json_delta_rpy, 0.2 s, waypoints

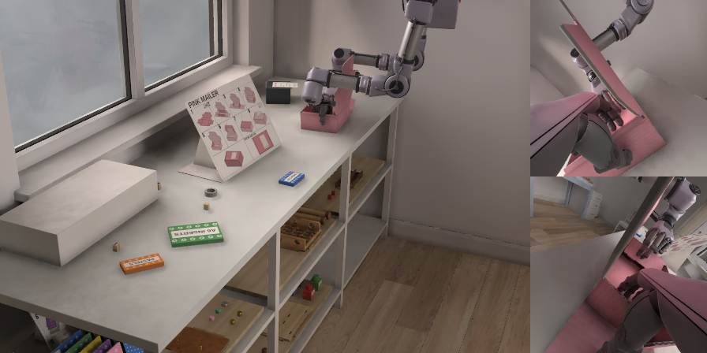R 370 -138 796, -2 3 -100, 9 100 2, 91, tips 16 -7 124, 25 99 126, 5 98 125, -15 99 122, -39 97 106. L 386 73 834, -3 -31 -95, 8 95 -31, 39, tips 15 -21 125, 23 -75 125, 5 -76 124, -12 -41 61, -27 -39 56. Base. Camera -43 2796 1793, 22 -89 -41, -97 -24 1

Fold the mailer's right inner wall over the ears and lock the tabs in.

{"right": {"position": {"x": -2.9, "y": -2.2, "z": -11.3}, "rotation": {"roll": -0.9, "pitch": 0.8, "yaw": -0.2}, "grip": 0.89, "thumb": {"thumb_x": -2.9, "thumb_y": 6.5, "thumb_z": 0.9}, "index": {"index_x": 0.2, "index_y": 1.4, "index_z": 0.0}, "middle": {"middle_x": 0.0, "middle_y": 3.0, "middle_z": 3.0}, "ring": {"ring_x": 0.0, "ring_y": 0.1, "ring_z": 0.0}, "little": {"little_x": -0.3, "little_y": 0.1, "little_z": 0.1}}, "left": {"position": {"x": 0.7, "y": -7.6, "z": 4.2}, "rotation": {"roll": -2.1, "pitch": 0.0, "yaw": -0.5}, "grip": 0.50, "thumb": {"thumb_x": 0.4, "thumb_y": 6.3, "thumb_z": 0.0}, "index": {"index_x": 0.2, "index_y": -3.1, "index_z": 0.9}, "middle": {"middle_x": 0.0, "middle_y": -1.0, "middle_z": 0.0}, "ring": {"ring_x": 0.0, "ring_y": 1.1, "ring_z": 4.3}, "little": {"little_x": 0.1, "little_y": 1.3, "little_z": 3.8}}, "base": {"forward": 0.0, "left": -0.1, "turn_left": 0.0}}
